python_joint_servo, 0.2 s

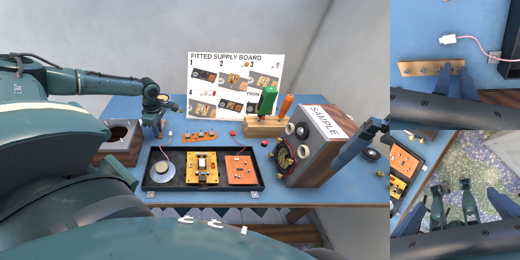R joints 119 34 -93 115 -63 92 -99, 351 -91 307, 0 0 -100, 0 -100 0, 110. L joints 91 84 -116 98 87 -66 -51, 368 488 29, 0 0 -100, -91 -41 0, 17. Torso joints 393. Base. Head 40 45. Camera 92 52 524, 55 45 -70, 64 -77 0
right.servo_j([2.076, 0.587, -1.629, 2.005, -1.096, 1.597, -1.729])
right.gripper.move(0.110)
left.servo_j([1.597, 1.469, -2.022, 1.706, 1.511, -1.155, -0.895])
left.gripper.move(0.017)
torso.move(0.393)
base.move(0.000, 0.000, 0.000)
head.move(0.693, 0.779)

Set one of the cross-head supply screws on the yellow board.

left.servo_j([1.596, 1.469, -2.021, 1.705, 1.512, -1.154, -0.896])
